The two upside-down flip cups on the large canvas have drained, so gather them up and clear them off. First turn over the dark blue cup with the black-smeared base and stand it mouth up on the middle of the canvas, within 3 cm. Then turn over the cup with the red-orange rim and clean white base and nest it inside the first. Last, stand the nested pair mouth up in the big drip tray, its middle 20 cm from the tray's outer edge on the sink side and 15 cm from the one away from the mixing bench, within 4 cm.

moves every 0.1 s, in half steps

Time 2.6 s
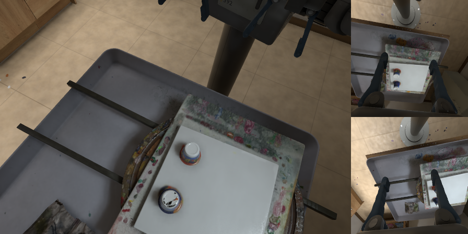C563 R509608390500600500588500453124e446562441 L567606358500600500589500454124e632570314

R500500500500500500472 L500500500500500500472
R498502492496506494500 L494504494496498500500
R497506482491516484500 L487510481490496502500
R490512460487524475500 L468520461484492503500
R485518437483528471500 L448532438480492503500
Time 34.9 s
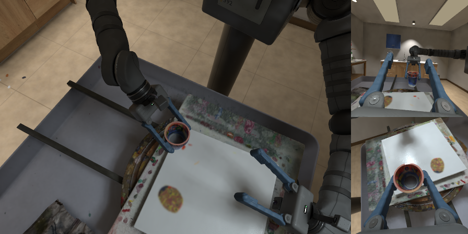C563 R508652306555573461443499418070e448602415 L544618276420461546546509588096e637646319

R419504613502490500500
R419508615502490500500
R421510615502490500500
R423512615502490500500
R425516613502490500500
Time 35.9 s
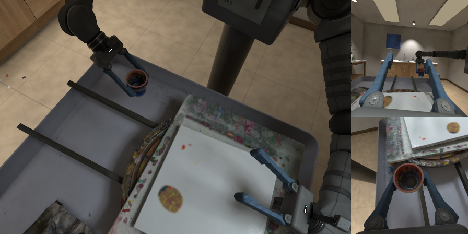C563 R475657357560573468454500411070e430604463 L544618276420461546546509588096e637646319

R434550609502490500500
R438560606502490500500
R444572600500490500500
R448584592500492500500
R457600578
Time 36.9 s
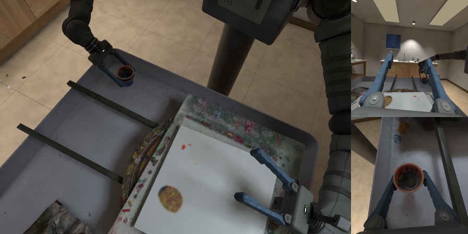C563 R455695392563573474462500408070e432616484 L544618276420461546546509588096e637646319

R498576504
R498560502
R500542500
R500526498
R500514500
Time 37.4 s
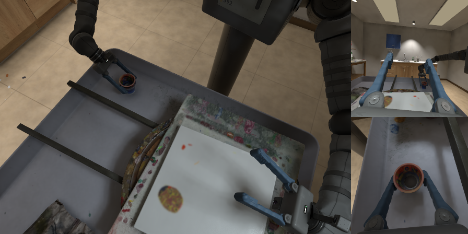C563 R454710393563573474462500408070e433622480 L544618276420461546546509588096e637646319

hold
R498502500
hold
hold
R500500500
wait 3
R500500500500500500526
hold
hold
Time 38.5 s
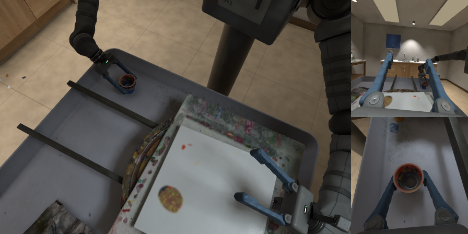C563 R454710393563573474461500408070e433622480 L544618276420461546546509588096e637646319

hold
hold
hold
R498496500
R496486502
R490466504
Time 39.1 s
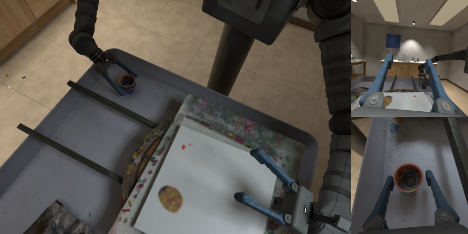C563 R454709393563573474461500408096e433621481 L544618276420461546546509588096e637646319

R482438505
R478414503
R478398499
R478394495
R482394491
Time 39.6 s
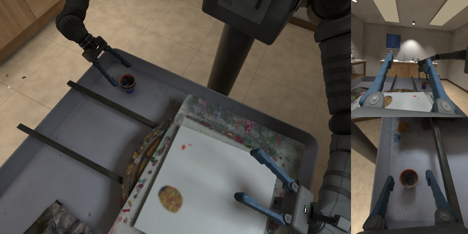C563 R449689393562573473461500408096e432614485 L544618276420461546546509588096e637646319

R486406487
R492428490
R496454490
R500478496
R500492498
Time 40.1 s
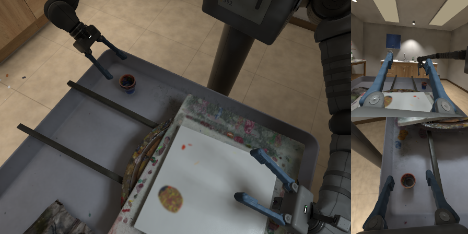C563 R448676391563573474461500408096e432610486 L544618276420461546546509588096e637646319

hold
hold
hold
hold
hold
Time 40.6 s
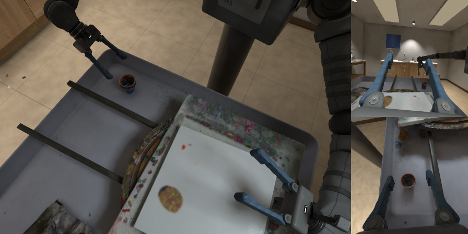C563 R448676391563573474461500408096e432610486 L544618276420461546546509588096e637646319

hold
hold
hold
hold
hold
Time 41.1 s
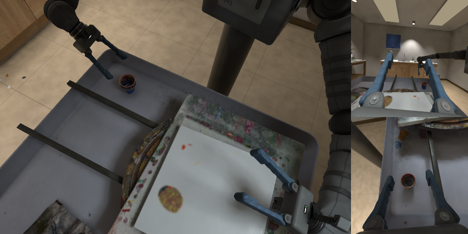C563 R448676391563573474461500408096e432610486 L544618276420461546546509588096e637646319

done
